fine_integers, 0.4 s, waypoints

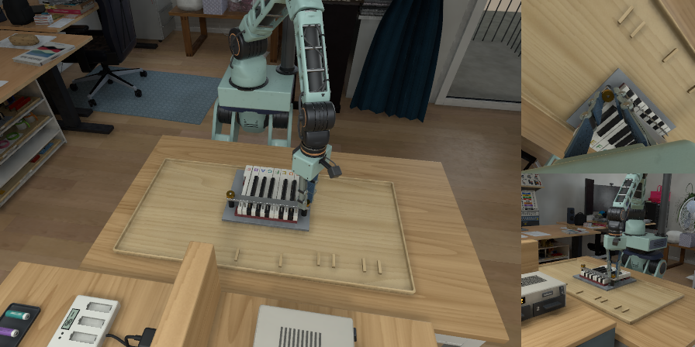R 500 248 85, 0 0 -100, 86 -52 0, 25. Base. Camera 1160 209 779, -73 -10 -68, -15 99 0
50013,24759,8476,-27323,-15414,6,2463,0,0,0

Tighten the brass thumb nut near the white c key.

50033,24774,8591,-31303,-1969,28,0,3,24,0
